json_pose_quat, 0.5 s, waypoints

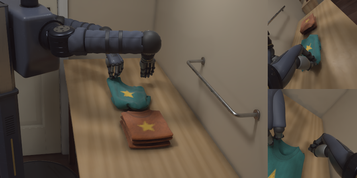R 578 -169 81, 0 0 -100, 73 69 0, 0, tips 14 51 122, 22 50 125, 3 49 125, -12 49 122, -28 50 109. L 432 -89 82, 1 -1 -100, 17 99 0, 0, tips 15 -37 125, 22 -50 126, 5 -51 126, -13 -47 121, -28 -49 110. Camera -617 -1355 864, 62 64 -46, 75 -66 7
{"right": {"position": [0.578, -0.169, 0.081], "rotation": [0.001, 0.395, 0.919, 0.001], "gripper": 0.000, "thumb": [0.014, 0.051, 0.122], "index": [0.022, 0.050, 0.125], "middle": [0.003, 0.049, 0.125], "ring": [-0.012, 0.049, 0.122], "little": [-0.028, 0.050, 0.109]}, "left": {"position": [0.432, -0.089, 0.082], "rotation": [0.004, 0.086, 0.996, -0.002], "gripper": 0.000, "thumb": [0.015, -0.037, 0.125], "index": [0.022, -0.050, 0.126], "middle": [0.005, -0.051, 0.126], "ring": [-0.013, -0.047, 0.121], "little": [-0.028, -0.049, 0.110]}}

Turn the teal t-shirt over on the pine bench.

{"right": {"position": [0.580, -0.163, 0.112], "rotation": [0.001, 0.396, 0.918, 0.001], "thumb": [0.014, 0.050, 0.120], "index": [0.022, 0.047, 0.125], "middle": [0.004, 0.048, 0.124], "ring": [-0.012, 0.051, 0.122], "little": [-0.028, 0.053, 0.110]}, "left": {"position": [0.430, -0.082, 0.112], "rotation": [0.003, 0.087, 0.996, -0.002], "thumb": [0.022, -0.086, 0.096], "index": [0.018, -0.024, 0.111], "middle": [0.005, -0.037, 0.118], "little": [-0.028, -0.050, 0.110]}}
